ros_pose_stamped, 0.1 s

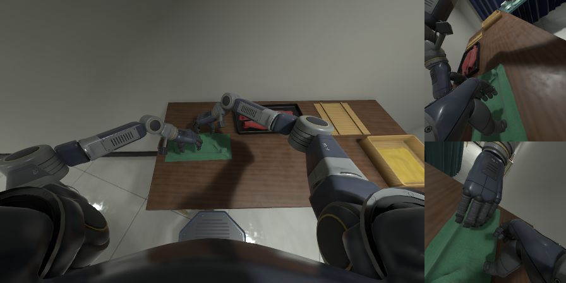R 552 41 66, -5 2 -100, 16 99 1, 59, tips 15 10 124, 21 83 125, 4 84 125, -13 84 122, -27 87 109. L 447 107 65, -1 -2 -100, -23 97 -1, 59, tips 15 -10 124, 21 -84 125, 4 -84 125, -13 -84 121, -28 -87 109. Base. Head 0 57. Camera 105 1 673, 54 0 -84, 0 -100 0
right_pose: {position: {x: 0.5516, y: 0.0405, z: 0.0655}, orientation: {x: -0.078, y: -0.997, z: -0.007, w: 0.024}}
right_gripper: {position: 0.0588}
right_thumb: {thumb_x: 0.0150, thumb_y: 0.0098, thumb_z: 0.1245}
right_index: {index_x: 0.0212, index_y: 0.0834, index_z: 0.1254}
right_middle: {middle_x: 0.0036, middle_y: 0.0840, middle_z: 0.1255}
right_ring: {ring_x: -0.0128, ring_y: 0.0841, ring_z: 0.1216}
right_little: {little_x: -0.0272, little_y: 0.0866, little_z: 0.1090}
left_pose: {position: {x: 0.4468, y: 0.1073, z: 0.0654}, orientation: {x: 0.115, y: -0.993, z: 0.008, w: 0.004}}
left_gripper: {position: 0.0590}
left_thumb: {thumb_x: 0.0152, thumb_y: -0.0099, thumb_z: 0.1240}
left_index: {index_x: 0.0211, index_y: -0.0837, index_z: 0.1251}
left_middle: {middle_x: 0.0040, middle_y: -0.0841, middle_z: 0.1249}
left_ring: {ring_x: -0.0127, ring_y: -0.0841, ring_z: 0.1214}
left_little: {little_x: -0.0278, little_y: -0.0868, little_z: 0.1093}
base: {forward: 0.0000, left: 0.0000, turn_left: 0.000}
head: {pan: 0.002, tilt: 0.999}

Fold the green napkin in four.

right_pose: {position: {x: 0.5548, y: 0.0551, z: 0.0567}, orientation: {x: -0.031, y: -0.999, z: -0.006, w: 0.025}}
right_gripper: {position: 0.0596}
right_thumb: {thumb_x: 0.0150, thumb_y: 0.0096, thumb_z: 0.1245}
right_index: {index_x: 0.0212, index_y: 0.0836, index_z: 0.1254}
right_middle: {middle_x: 0.0037, middle_y: 0.0834, middle_z: 0.1255}
right_ring: {ring_x: -0.0128, ring_y: 0.0851, ring_z: 0.1216}
right_little: {little_x: -0.0272, little_y: 0.0866, little_z: 0.1091}
left_pose: {position: {x: 0.4488, y: 0.0929, z: 0.0567}, orientation: {x: 0.059, y: -0.998, z: 0.008, w: 0.005}}
left_gripper: {position: 0.0593}
left_thumb: {thumb_x: 0.0155, thumb_y: -0.0102, thumb_z: 0.1239}
left_index: {index_x: 0.0211, index_y: -0.0831, index_z: 0.1251}
left_middle: {middle_x: 0.0040, middle_y: -0.0836, middle_z: 0.1249}
left_ring: {ring_x: -0.0126, ring_y: -0.0843, ring_z: 0.1214}
left_little: {little_x: -0.0270, little_y: -0.0865, little_z: 0.1093}
base: {forward: 0.0000, left: -0.0003, turn_left: 0.000}
